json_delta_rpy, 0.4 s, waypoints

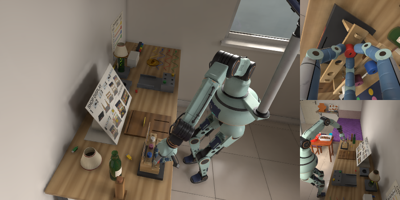R 557 353 100, 29 -11 -95, 89 -34 31, 18, tips 0 -17 147, 15 8 147, -15 9 146. Base. Camera 793 870 971, -22 -72 -66, -97 22 9

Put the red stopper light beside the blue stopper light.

{"arm": {"position": {"x": 0.0, "y": 0.0, "z": -0.6}, "grip": 0.23, "thumb": {"thumb_x": 0.0, "thumb_y": -7.7, "thumb_z": -0.8}, "index": {"index_x": 6.4, "index_y": 3.8, "index_z": -0.5}, "middle": {"middle_x": -7.2, "middle_y": 4.1, "middle_z": -0.2}}, "base": {"forward": -0.1, "left": 0.2, "turn_left": 0.0}}
